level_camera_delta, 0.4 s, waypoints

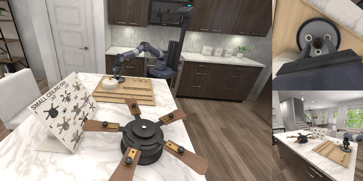R -158 574 1330, -11 99 13, 72 -1 69, 54. Base. Camera 614, 3 47 88, 100 -7 0

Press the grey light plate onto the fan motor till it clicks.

R500500500499499499473 B500500500
